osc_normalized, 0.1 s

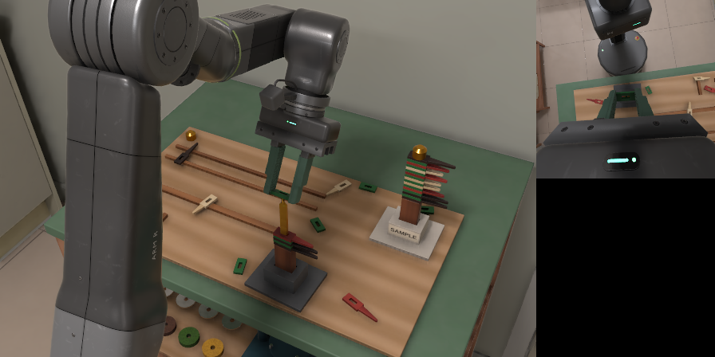R 469 -86 1041, -46 12 -88, 25 97 0, 32. Base. Camera -165 -300 1655, 70 26 -66, 31 -95 -4

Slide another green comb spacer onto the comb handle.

[0.000, -0.003, -0.015, 0.000, 0.000, 0.000, 1.00, 0.000, 0.000, 0.000]
